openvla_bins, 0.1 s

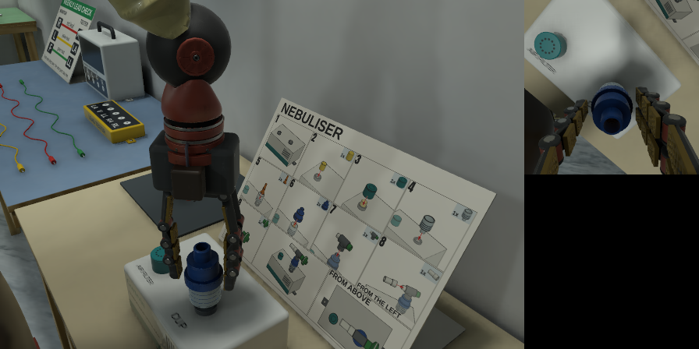R -76 116 578, -2 87 49, 99 6 -8, 59. Camera 550, 1 -87 -49

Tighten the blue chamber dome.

128 128 128 128 93 107 115
